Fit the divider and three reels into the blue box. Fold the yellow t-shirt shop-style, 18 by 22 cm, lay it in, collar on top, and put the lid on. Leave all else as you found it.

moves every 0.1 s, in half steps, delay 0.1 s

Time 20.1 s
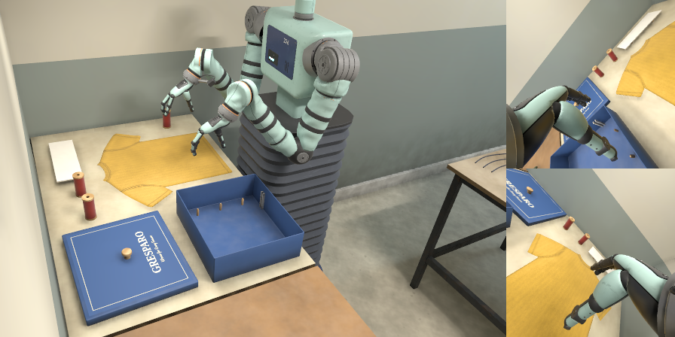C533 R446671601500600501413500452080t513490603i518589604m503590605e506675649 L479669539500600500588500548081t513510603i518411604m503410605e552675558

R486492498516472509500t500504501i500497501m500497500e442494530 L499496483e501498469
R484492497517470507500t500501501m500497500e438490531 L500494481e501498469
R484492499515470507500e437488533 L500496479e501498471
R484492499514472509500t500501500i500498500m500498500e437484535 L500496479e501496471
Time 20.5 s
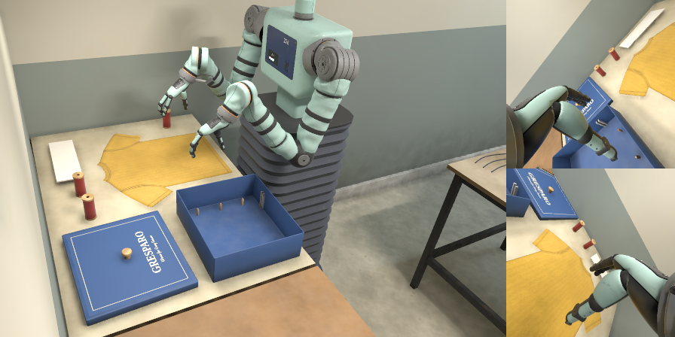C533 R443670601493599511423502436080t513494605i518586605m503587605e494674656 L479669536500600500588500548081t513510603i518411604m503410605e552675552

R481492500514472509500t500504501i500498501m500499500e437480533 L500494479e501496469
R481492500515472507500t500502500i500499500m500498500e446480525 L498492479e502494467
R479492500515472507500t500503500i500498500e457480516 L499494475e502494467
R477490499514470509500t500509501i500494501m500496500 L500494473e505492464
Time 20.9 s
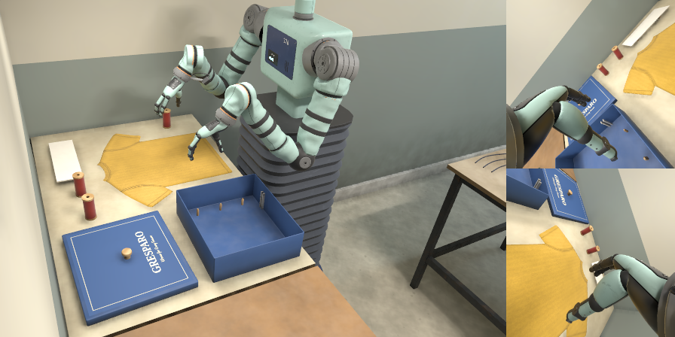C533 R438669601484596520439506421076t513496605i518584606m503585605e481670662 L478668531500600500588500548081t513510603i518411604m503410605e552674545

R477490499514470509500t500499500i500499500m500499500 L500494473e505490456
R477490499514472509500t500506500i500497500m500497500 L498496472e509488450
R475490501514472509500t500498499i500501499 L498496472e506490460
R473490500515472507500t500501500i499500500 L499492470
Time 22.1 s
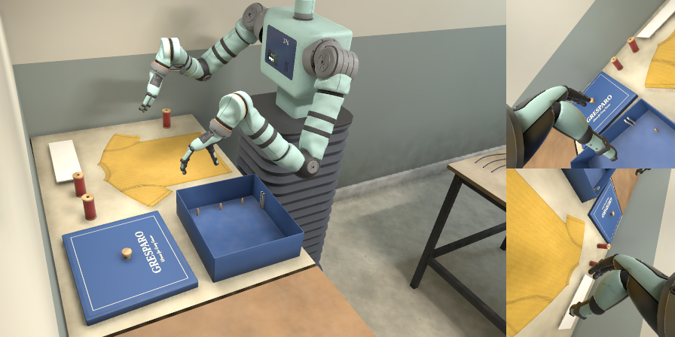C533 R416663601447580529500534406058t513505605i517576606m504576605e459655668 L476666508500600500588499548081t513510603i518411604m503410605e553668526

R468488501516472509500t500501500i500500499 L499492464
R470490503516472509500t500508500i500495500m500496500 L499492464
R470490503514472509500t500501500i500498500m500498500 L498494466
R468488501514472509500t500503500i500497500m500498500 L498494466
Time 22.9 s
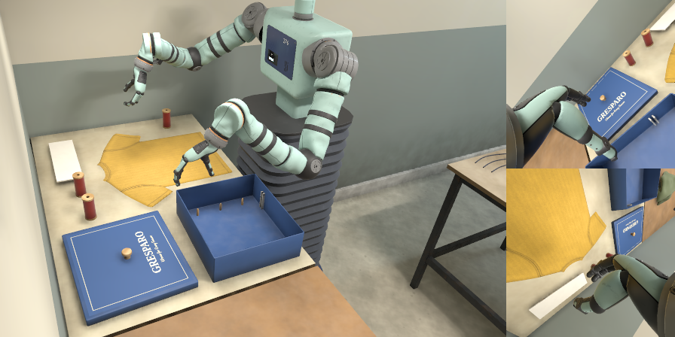C533 R401660601428567519531555422042t513514604i517568606m504569605e450645669 L474665493500600500588499547081t513510603i518411604m503410605e553663518

R470488503516472509500e490486491 L498492466
R470490503516470509500t500499500i500498500m500498500 L497494468
R470490501514472509500t500504500i500497500m500499500 L499494468
R472490502514472509500t500502500i500498500m500498500 L499492468
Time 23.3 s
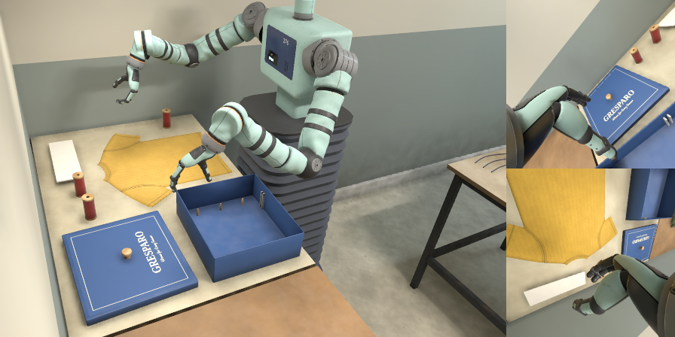C533 R394658601421561510543566438044t513511604i517568605m504568605e448642668 L473664485500600500588499548081t513510603i518411604m503410605e552660514

R472488504514472509500t500503500i500498500 L499492470
R472490504514472509500t500508499i500495499m500496499 L499494470
R474490504514472509500t500501500i500499500m500499500 L498494472
R475490505516472509500t500506500i500496500m500497500 L498494472
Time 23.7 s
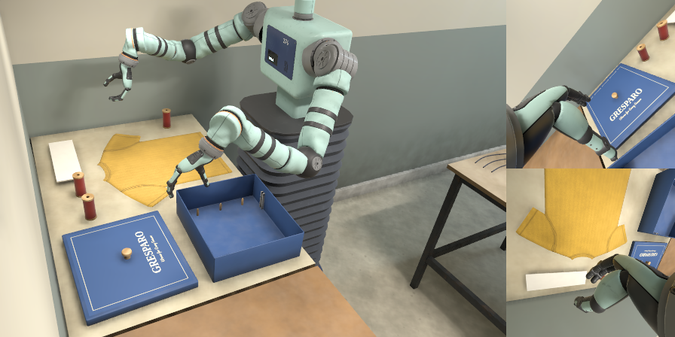C533 R386656600416555497551576459034t513517604i517564605m504565605e445638667 L472663477500600500588500548081t513510603i518411604m503410605e551657511

R476490503516472509500t500498500i500499500 L500494473
R476490503514472509500t500502500i500497500m500499500 L499494475
R478490504514472509500t500499500i500499500m500498500 L499494477
R480492504514472509500t500501500i500498500m500497500 L501494477
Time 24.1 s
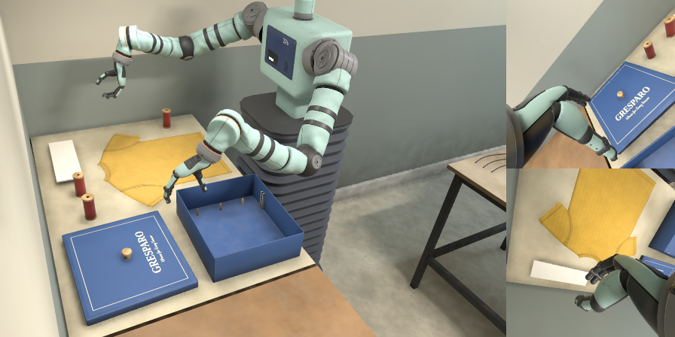C533 R380654600415551484553583480032t513518604i517562605m504563605e443634666 L471663471500600500588500547081t513510603i518411604m503410605e550654508

R480492504514472509500t500502500m500499500 L500494479
R480492504516470509500t500508499i500495499m500498499 L500494481499502502500
R482492505516472509500t500501500i500499500m500499500 L500494481
R484492503514472509500t500507499i500495499m500497500 L499494483
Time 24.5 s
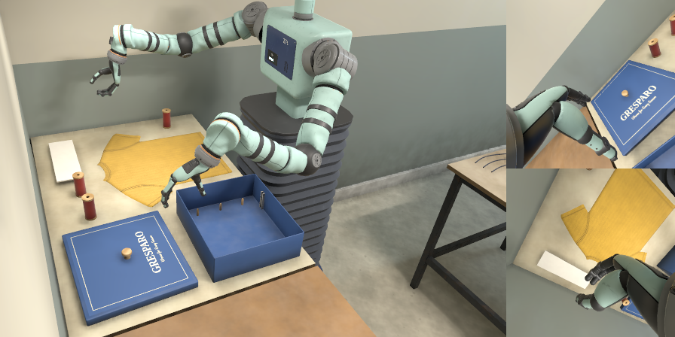C533 R375653601417548471550587502025t513522604i517558605m504561605e442631665 L471662465500600500588500547081t513510603i518411604m503410605e549652506

R484492503514472509500t500499501i501500501m500499501 L500494485
R486492504514474509500t500501500i500499500 L500494487
R494494505509484505500t501508498i500494499m500497499
Rt500498500i500501500m500498500 L503496499
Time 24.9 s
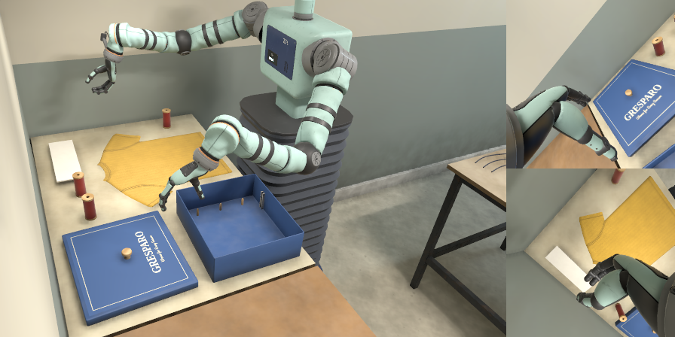C533 R371652601421547460542588521022t513523604i518557605m504559605e441628665 L470662462500600500588500547081t513510603i518411604m503410605e548650505

hold
R502498501i500504501
hold
hold
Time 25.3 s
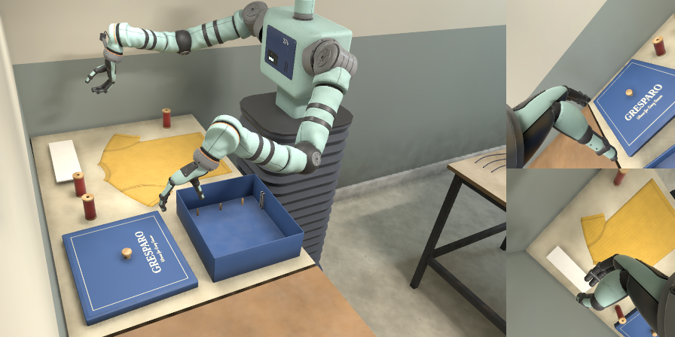C533 R371652601422547460542588522023t513522604i518558605m504558605e441628665 L470662462500600500588500547081t513510603i518411604m503410605e548650505

hold
R503494503 L501494503
L503494505
R503494503
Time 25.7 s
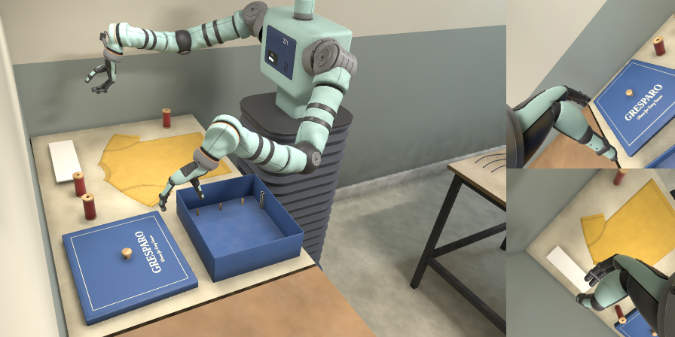C533 R372652601422547460542588522024t513521604i518558605m504558605e441628665 L470661462500600500588500547081t513510603i518411604m503410605e548650505

hold
L502496501
hold
R502498501
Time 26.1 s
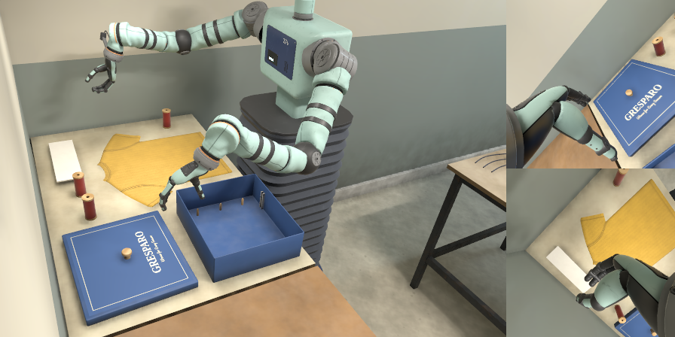C533 R372652601422547460542588522024t513521604i518558605m504558605e441628665 L471661462500600500588500547081t513510603i518411604m503410605e548650505

R502502501
R502506501e498508499 L501494503e492506500
R503510503e497512501 Le490510497
R501514503e495516503 Le492512493
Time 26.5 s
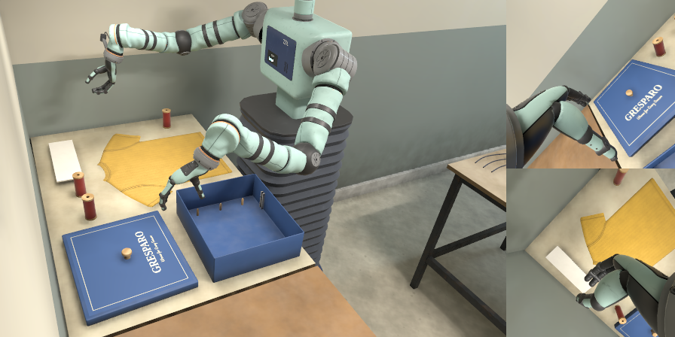C533 R372653601422547460542588522024t513521604i518558605m504558605e441629665 L471661462500600500588500547081t513510603i518411604m503410605e548650505

R501516503e495516503 Le492512493
R501522503e495520503 Le490516493
R501524503e493524502 Le488518490
R502528501e493528502 Le487520488
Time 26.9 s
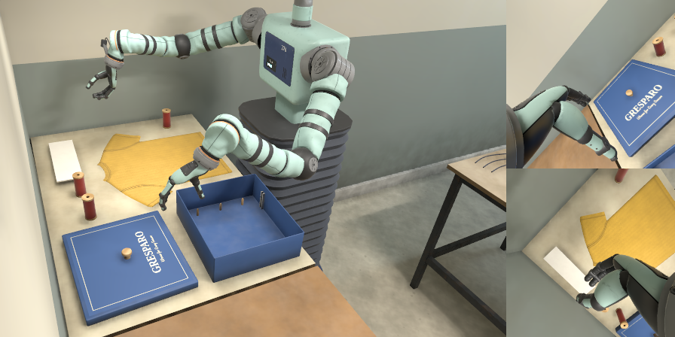C533 R372659601422547460542588522024t513521604i518558605m504558605e440633667 L470661462500600500588500547081t513510603i518411604m503410605e546654503

R502530501e491532503 Le488522486
R501532503e491534503 L502492501e486522485
R501534503e491538503 Le484522485
R502536501e491538503 Le484522485
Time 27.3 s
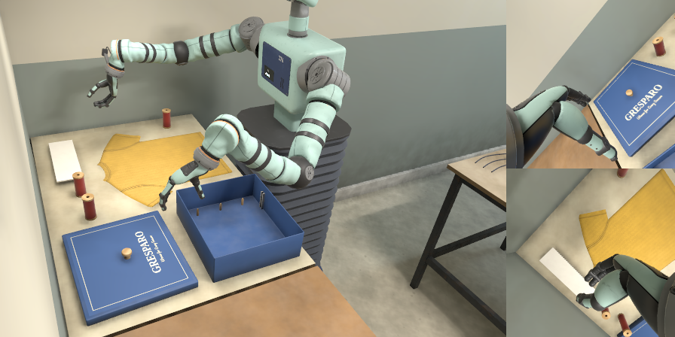C533 R372667601422547460542588522024t513521604i518558605m504558605e438640668 L471661462499600500588500547081t513510603i518411604m503410605e544659501

R502538501e491538503 Le484522483
R501538503e491538503 Le484520483
R501540503e491538503 Le484520483
R501540503e491538503 Le485520481
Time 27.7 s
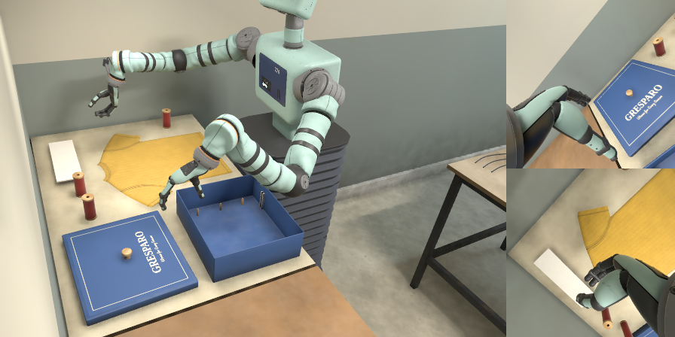C533 R372676601422547460542588522024t513521604i518558605m504558605e436649669 L470661462500600500588500547081t513510603i518411604m503410605e541664497

R502540501e489540503 Le485518481
R502540501e489540503 Le488518479
R502538501e488538505 Le488516479
R501538503e488538505 Le488516477
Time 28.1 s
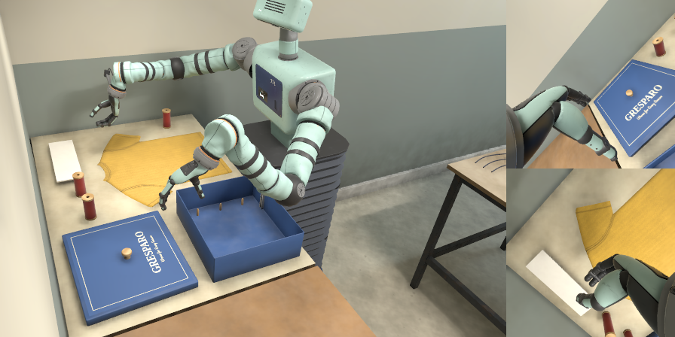C533 R372686601422547460542588522024t513521604i518558605m504558605e434658671 L470661462500600500588500547081t513510603i518411604m503410605e539669492

R501534503e486536504 Le490514478
R502532501e486534504 L503498503e490514478
R501528503e484534503 Le491512476
R503526503e484534503 Le493510477
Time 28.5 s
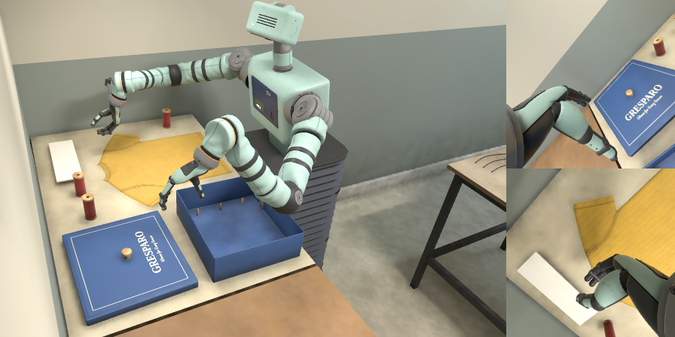C533 R372695601422547460542588522024t513521604i518558605m504558605e431665673 L471661462500600500588500547081t513510603i518411604m503410605e537672487

R502522501e487528502 Le493506481
R502518501e489520501 L502496501e494504486
R504516501e491516501 Le495506490
R501512503e494512500 L503500503
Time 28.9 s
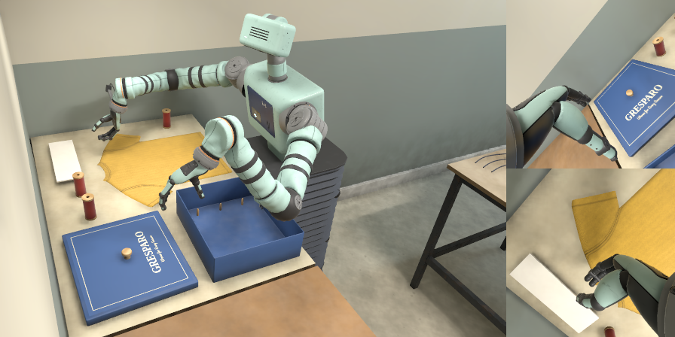C533 R372700601422547460542588522024t513521604i518558605m504558605e428671675 L470661462500600500588500547081t513510603i518411604m503410605e537673482

R501506503e494506498
R502504501e496502499
R501502503e498500499
R501498503
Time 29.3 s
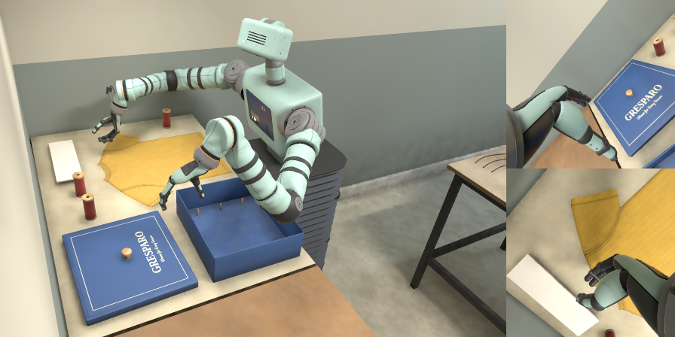C533 R372702601422547460542588522024t513521604i518558605m504558605e427672675 L471661462500600500588500547081t513510603i518411604m503410605e537674481

hold
hold
hold
Rt500497501i500504501m500498498
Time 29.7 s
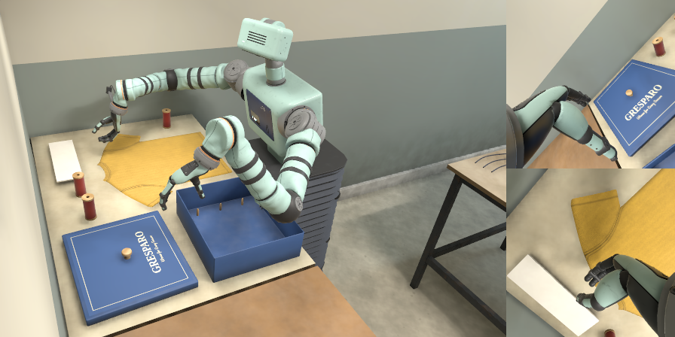C533 R372701601422547460542588522024t513521604i518558605m504558605e427672676 L471661462499600500588500547081t513510603i518411604m503410605e537674481

Rt500488502i499513502m500487490
Rt500477501i497523500m501480475
Rt500473498i496525497m501482467
Rt500479497i496518496m501492473
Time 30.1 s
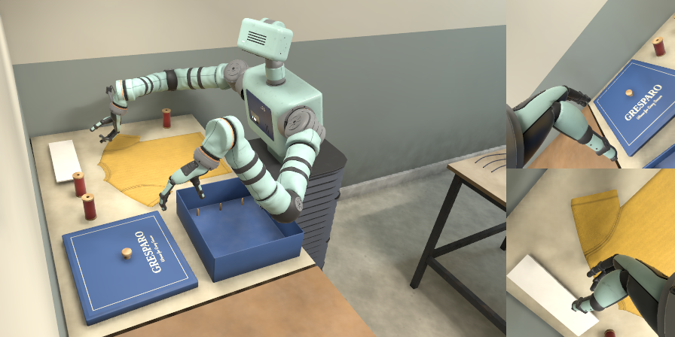C533 R372702601422547460542588522035t513510606i516571607m504544594e427672676 L471661462500600500588500547081t513510603i518411604m503410605e537674481

Rm501499482
Ri499503499
hold
hold
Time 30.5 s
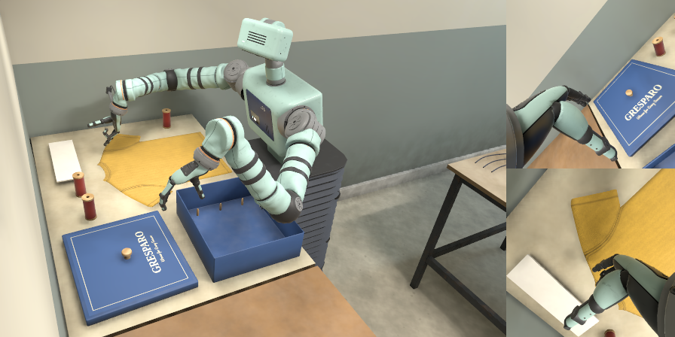C533 R372702601422547460542588522061t513489603i513589604m505537563e427672676 L471661462500600500588500547081t513510603i518411604m503410605e537674481

hold
hold
hold
hold
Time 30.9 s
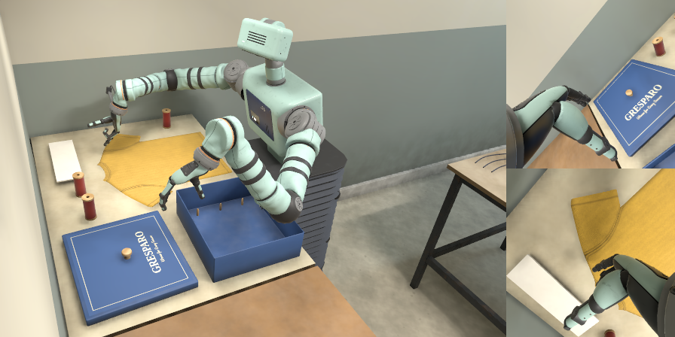C533 R372702601422547460542588522061t513489603i513589604m506537563e427672676 L471661462500600500588500547081t513510603i518411604m503410605e537674481

hold
hold
hold
R500500500499500502500t500502501i500499501
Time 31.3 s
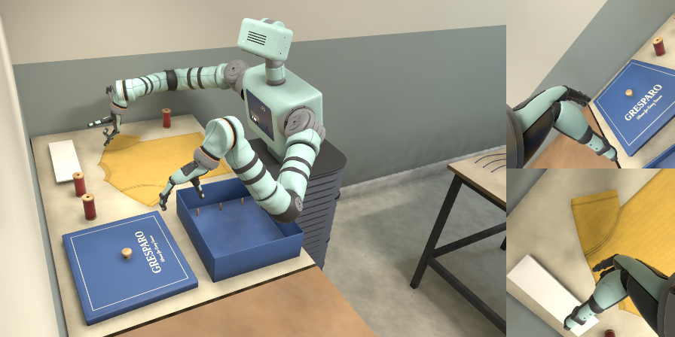C533 R372702601422547460542588522061t513489603i513589604m506537563e427672676 L471661462500600500588500547081t513510603i518411604m503410605e537674481

R497504497497500503500t500503501i500497501
R493506496496500505500t500503501
R490508497498500506500t500503501
R491510495498500506500t500501500i500499500
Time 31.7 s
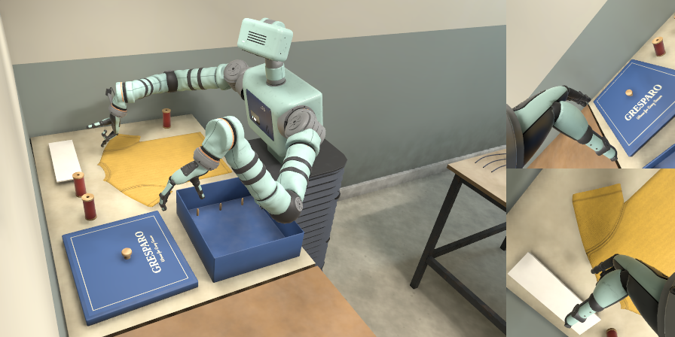C533 R371703600421545459540589520056t513491604i513584605m506537563e427673675 L471661462500600500588500547081t513510603i518411604m503410605e537674481

R489512495496500505500t500508502i500494501m500500498
R487512494496500505500t500502500i500501499m500500499
R488512492498500506500t500505500i500502499
R488512492498500508500i500504498m500500501
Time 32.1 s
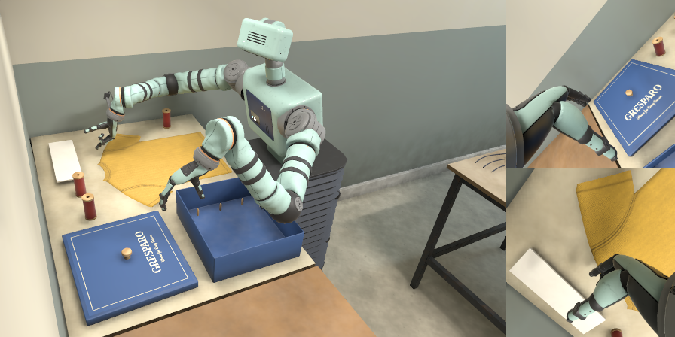C533 R367706598419540458536591518048t513497605i513577607m506537562e427676674 L471661462500600500588500547081t513510603i518411604m503410605e537674481

R488512492496500507500t500503499i500500498
R487514494496500507500t500504500i500497499
R487514494496500507500t500504500i500496498
R488512492496500507500t500505500i500500499
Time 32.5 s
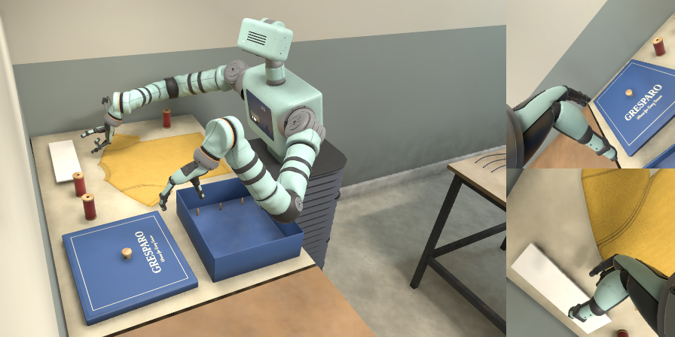C533 R364710596417535457531594516042t513501604i513575606m506537563e428679672 L471661462500600500588500547081t513510603i518411604m503410605e537674481

R487512494498500508500t500504500i500497500
R489512495498500508500t500504500i500495500
R490510493496500505500t500504500
R491508495496500505500t500504500i500496500
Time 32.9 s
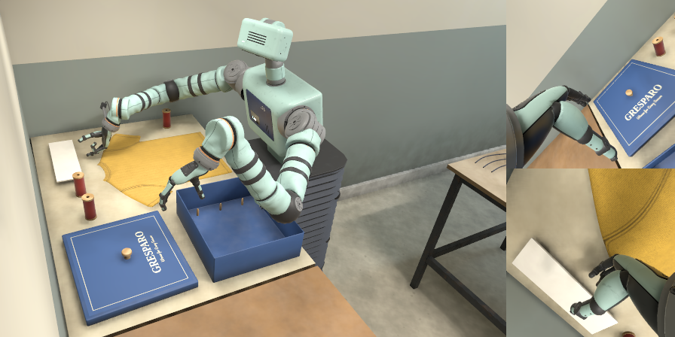C533 R361713594415530456527595514036t513505605i513572606m506537563e428682670 L471661462500600500588500547081t513510603i518411604m503410605e537674481

R491508495496500505500t500504500i500495500
R493508496t500504500i500496500
R495506496499500504500t500504500
Rt500507499i500493499m500500499
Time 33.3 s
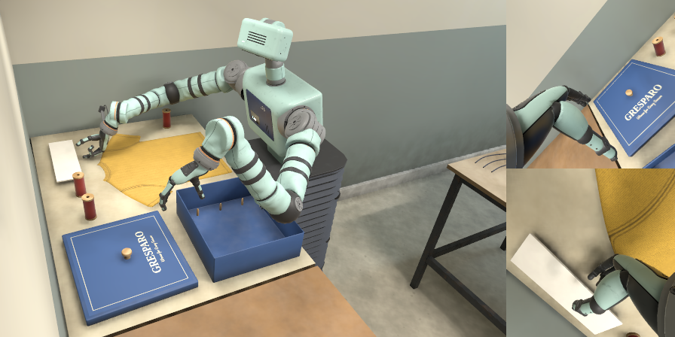C533 R358715592414527456524596512028t513511605i513566605m506537563e429683669 L471661462500600500588500547081t513510603i518411604m503410605e537674481

Rt501512499i501487498m500500497
Rt500501500i500499500m499500500
Rt500497501i500506501m500500501
Ri499508501
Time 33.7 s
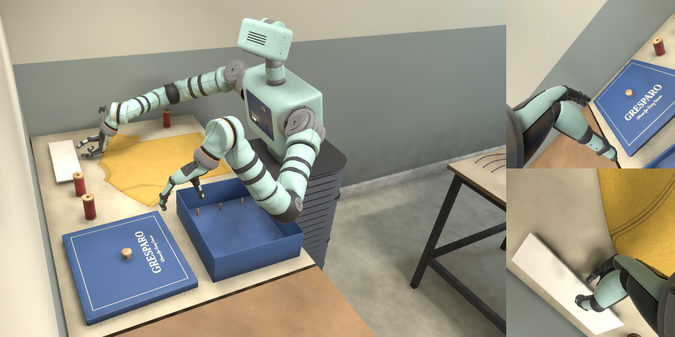C533 R358715592414526456523597512016t513519604i513557604m505537561e429684668 L471661462500600500588500547081t513510603i518411604m503410605e537674481

Rt500497500
hold
R499498502501500498500
R497498501502500494500
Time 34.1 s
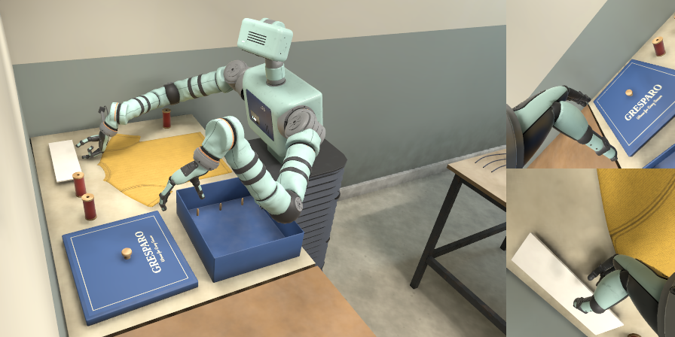C533 R358715592414526456523597512025t513513604i513565605m506537562e429684668 L471661462500600500588500547081t513510603i518411604m503410605e537674481

R496498499502500492500
R497498497504500493500
R497498497504500493500
R496500499503500490500
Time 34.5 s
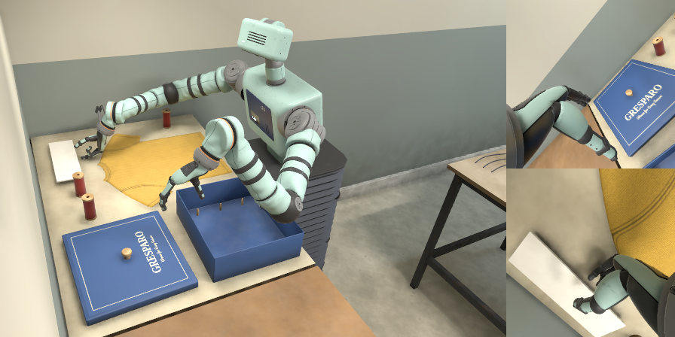C533 R357716592416531456527595514025t513513604i513565605m506537562e428683666 L471661462500600500588500547081t513510603i518411604m503410605e537674481

R496498501502500492500
R497496501504500495500
R500498500
hold
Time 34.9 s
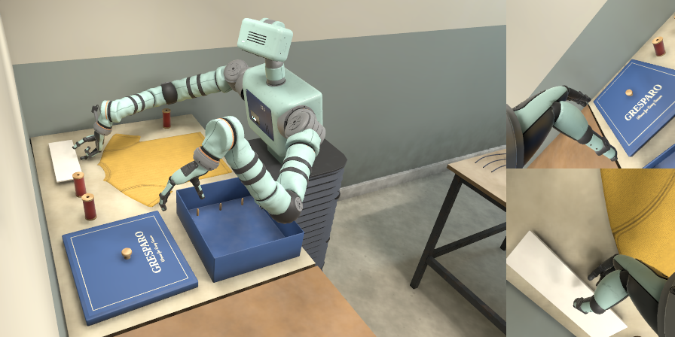C533 R356717592418537457533593517025t513513604i513565605m506537562e427681663 L471661462500600500588500547081t513510603i518411604m503410605e537674481

hold
hold
hold
R497498501
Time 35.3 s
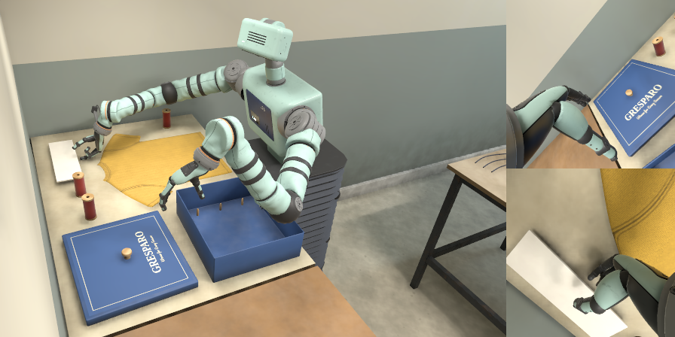C533 R356717591418537457533593517025t513513604i513565605m506537562e427681663 L471661462500600500588500547081t513510603i518411604m503410605e537674481

R496500499
hold
hold
hold
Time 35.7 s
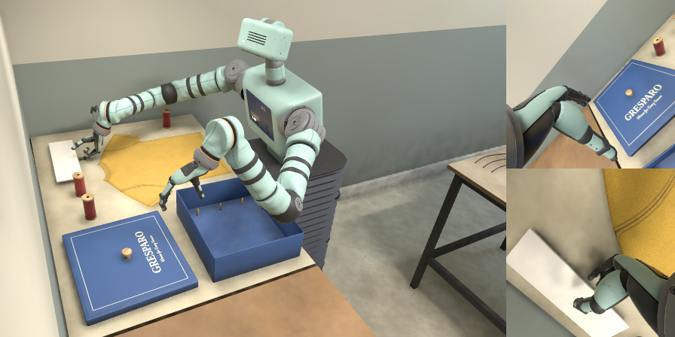C533 R355717591418537457533593517025t513513604i513565605m506537562e427681662 L471661462500600500588500547081t513510603i518411604m503410605e537674481

R497496501i500501500
R496496499
R494498498
R492498498
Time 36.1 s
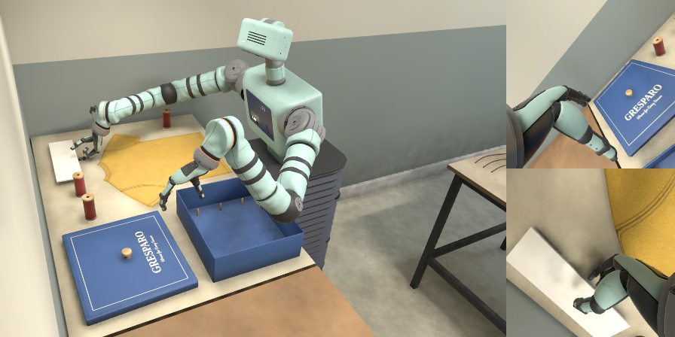C533 R354717590418537457533593517025t513513604i513566605m506537562e427681661 L471661462500600500588500547081t513510603i518411604m503410605e537674481

R493496496
R493496496
R493496496
R492498498
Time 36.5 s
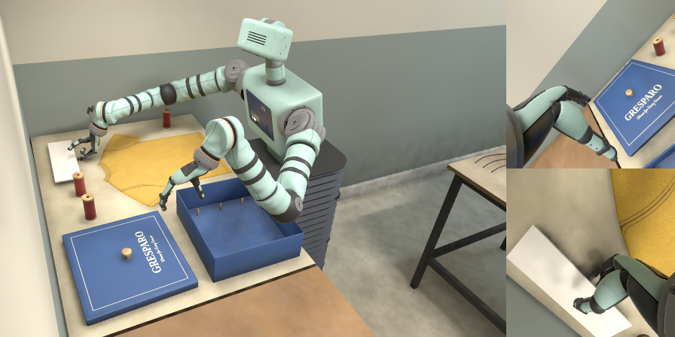C533 R352717589418537457533593517025t513513604i513566605m506537562e427680659 L471661462500600500588500547081t513510603i518411604m503410605e537674481

R494498498
R496496501
hold
hold
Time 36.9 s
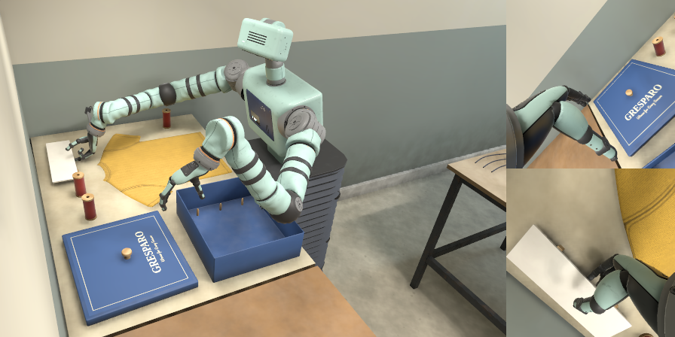C533 R350717589418537457533593517025t513513604i513566605m506537562e426680657 L471661462500600500588500547081t513510603i518411604m503410605e537674481

hold
hold
R500498500
R498498499
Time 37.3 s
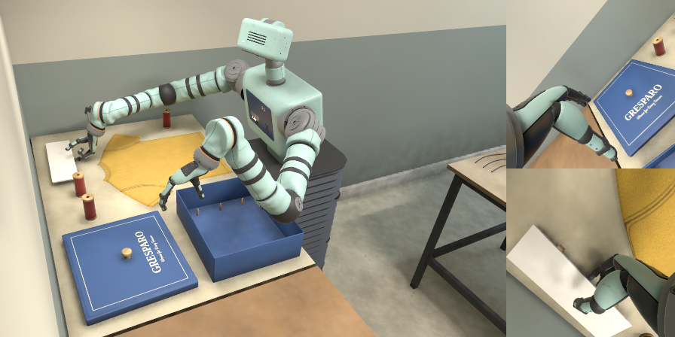C533 R350717589418537457533593517025t513513604i513566605m506537562e426680657 L471661462500600500588500547081t513510603i518411604m503410605e537674481

R497496497
R495496496
R492498498i501500500
R492498498
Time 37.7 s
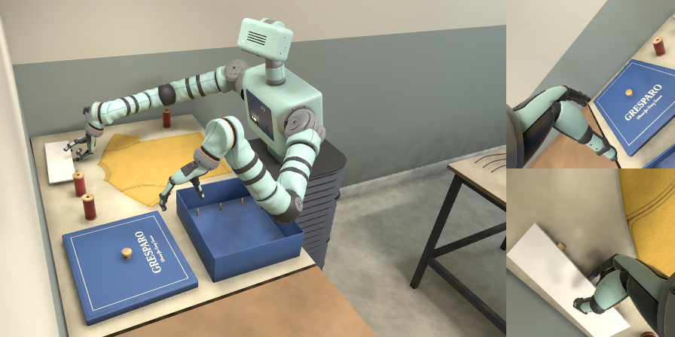C533 R349717588418537457533593517025t513513604i513566605m506537562e426679655 L471661462500600500588500547081t513510603i518411604m503410605e537674481

R494496498
R494496498i500501500
R493496496
R495498496
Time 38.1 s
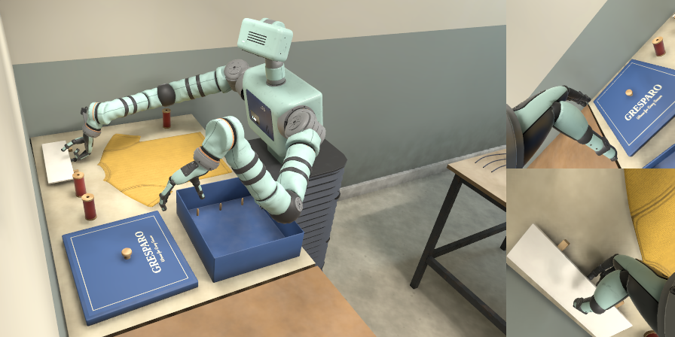C533 R347717587418537457533593517025t513513604i513565605m506537562e426679652 L471661462500600500588500547081t513510603i518411604m503410605e537674481

R496498499i499500500
R496496499
hold
hold
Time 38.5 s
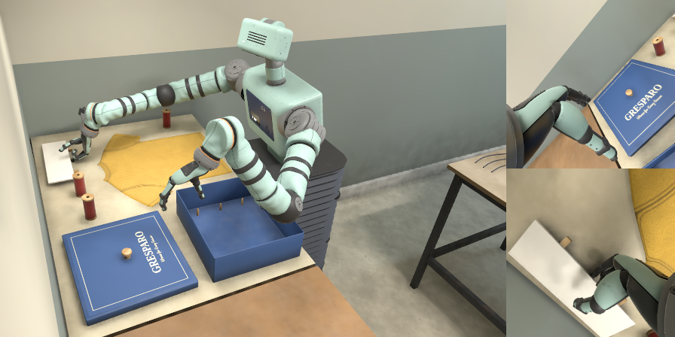C533 R346717586418537457533593517025t513513604i513565605m506537562e426678650 L471661462500600500588500547081t513510603i518411604m503410605e537674481

hold
R499496502
R498498499
R497498497
